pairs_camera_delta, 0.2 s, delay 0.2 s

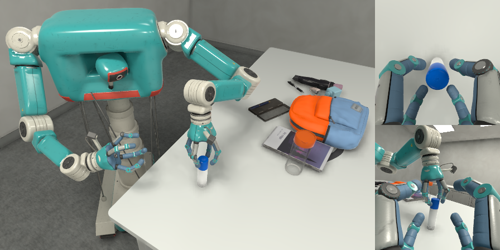R -148 71 746, 94 -29 -17, 23 92 -31, 65, tips 0 -39 123, 39 0 123, 0 39 123, -39 0 123. L 48 106 775, 6 92 38, -51 36 -78, 49, tips 0 32 122, 31 0 123, 0 -31 123, -30 0 123. Camera 678, 0 -79 -62

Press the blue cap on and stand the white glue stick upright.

R: position x=+0 y=+0 z=+0 grip=-1 thumb thumb_x=+0 thumb_y=+1 thumb_z=+0 index index_x=+0 index_y=+0 index_z=+0 middle middle_x=+0 middle_y=+1 middle_z=+0 ring ring_x=+1 ring_y=+0 ring_z=+0 | L: position x=-3 y=-50 z=-13 rotation rx=-5.2 ry=+0.8 rz=-1.1 grip=+21 thumb thumb_x=+0 thumb_y=+9 thumb_z=+1 index index_x=+11 index_y=+0 index_z=+1 middle middle_x=+0 middle_y=-11 middle_z=+1 ring ring_x=-12 ring_y=+0 ring_z=+1
